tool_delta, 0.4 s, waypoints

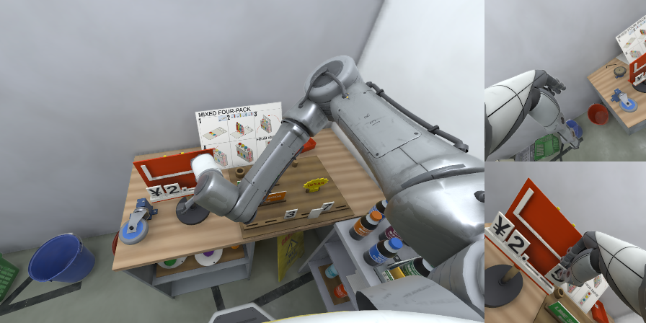R -120 518 395, -1 93 37, -41 -35 85, 0, tips 17 40 134, 24 57 136, 7 56 136, -11 53 132. L -591 195 167, 0 100 0, 21 0 -98, 104, tips 9 10 133, 25 -112 135, 7 -113 135, -11 -113 131. Base. Head -12 48. Camera 1609, 0 75 67, 100 0 0

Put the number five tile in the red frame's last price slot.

R501496514500500501501t499517494i498489496m500498499r500497499 L500500500500500500500 B500500500
